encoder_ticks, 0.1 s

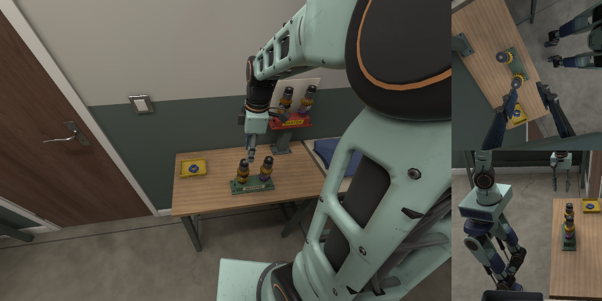R joints -24 8 -12 113 2 59 99, 421 92 312, 1 0 -100, -100 -5 -1, 51. Torso joints 412. Base. Camera 0 142 750, 69 6 -72, 9 -100 0
1775,2134,1915,3333,2069,2722,3171,51,412,0,0,2048

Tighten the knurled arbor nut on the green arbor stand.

done
